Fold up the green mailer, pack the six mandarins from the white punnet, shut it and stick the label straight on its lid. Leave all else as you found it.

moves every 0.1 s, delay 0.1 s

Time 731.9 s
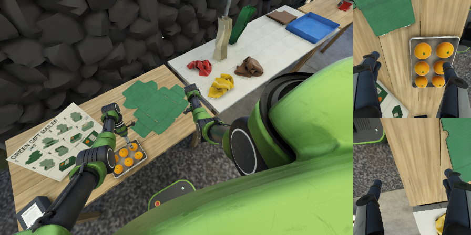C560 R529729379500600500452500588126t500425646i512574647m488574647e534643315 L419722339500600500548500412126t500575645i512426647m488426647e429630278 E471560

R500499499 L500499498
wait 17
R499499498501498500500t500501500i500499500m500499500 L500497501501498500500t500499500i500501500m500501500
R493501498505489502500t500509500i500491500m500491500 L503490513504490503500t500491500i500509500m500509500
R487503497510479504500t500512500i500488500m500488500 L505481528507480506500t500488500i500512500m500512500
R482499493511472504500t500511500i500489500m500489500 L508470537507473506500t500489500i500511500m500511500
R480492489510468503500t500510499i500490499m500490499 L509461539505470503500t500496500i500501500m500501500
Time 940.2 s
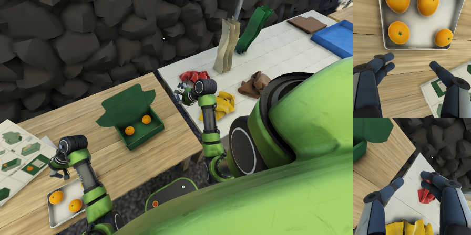C560 R503661384462555574532432566034t500474646i512525646m488525647e541655276 L365689275480596479417472452074t500546645i512455647m488455647e439655224 E471560

L453502441492488504500
L456501444493488504500
L470500461496491503500
L486500481498496502500
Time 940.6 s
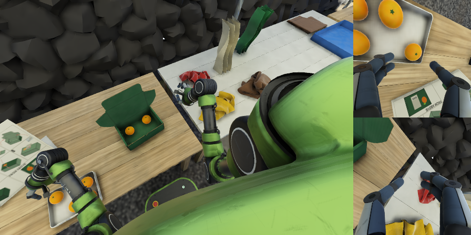C560 R503661384462555574532432566034t500474646i512525646m488525647e541655276 L351690257480593469425465444074t500546645i512455647m488455647e437655224 E471560

hold
hold
L500499500
L500501499
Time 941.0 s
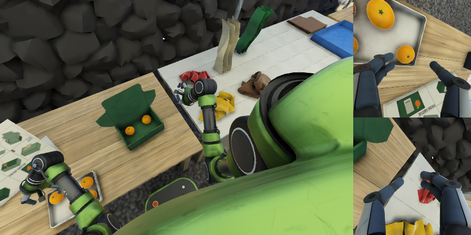C560 R503661384462555574532432566034t500474646i512525646m488525647e541655276 L349690254480592468426464443074t500546645i512455647m488455647e437654224 E471560

L499511498501501500500
L499523497501502501500
L498531496501503501500
L498534495502503501500
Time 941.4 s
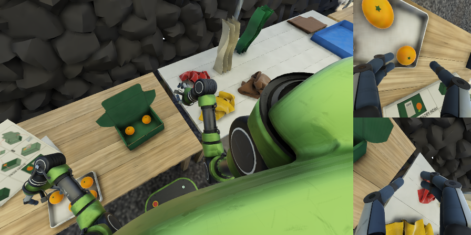C560 R503661384462555574532432566034t500474646i512525646m488525647e541655276 L349695254479593469425464444074t500546645i512455647m488455647e437655223 E471560

L498534495502504501500
L499532496502503501500
L499521497
L500510498501501501500
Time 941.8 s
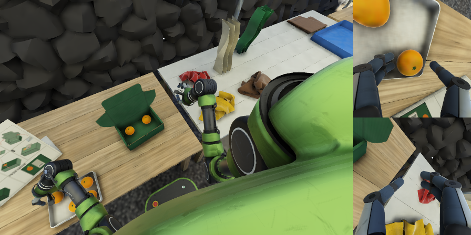C560 R503661384462555574532432566034t500474646i512525646m488525647e541655276 L348707252477593471424464446074t500546645i512455647m488456646e439655221 E471560

hold
hold
Lm500497501
Lt500497500i500502500m500502501
